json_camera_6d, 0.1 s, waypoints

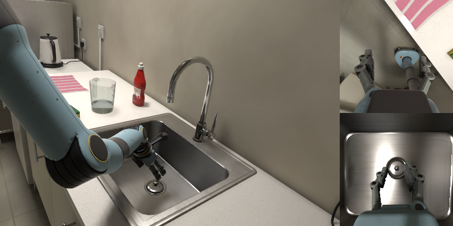R -53 228 936, 27 67 69, 65 40 -65, 45. L -782 -245 1084, -13 90 42, 98 17 -6, 104. Camera 687, 13 -90 -42
{"right": {"position": [-0.053, 0.228, 0.936], "rotation": [0.712, -0.624, 0.321, 0.646, 0.404, -0.648], "gripper": 0.045}, "left": {"position": [-0.782, -0.245, 1.084], "rotation": [0.127, -0.404, 0.906, 0.984, 0.169, -0.062], "gripper": 0.104}}

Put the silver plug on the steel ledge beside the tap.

{"right": {"position": [-0.058, 0.249, 0.948], "rotation": [0.709, -0.625, 0.327, 0.649, 0.397, -0.649], "gripper": 0.045}, "left": {"position": [-0.782, -0.245, 1.084], "rotation": [0.127, -0.404, 0.906, 0.984, 0.168, -0.063], "gripper": 0.104}}
